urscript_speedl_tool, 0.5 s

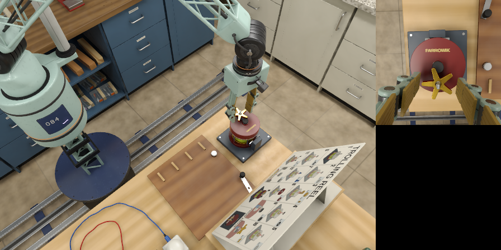R 137 891 638, 0 100 0, -86 0 -52, 69. Camera 1056, -6 83 55, 100 7 0

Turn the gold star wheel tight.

speedl(in_tool([0.000, 0.000, 0.000, 0.00, 0.00, -0.81]), a=5)
rq_move(197)
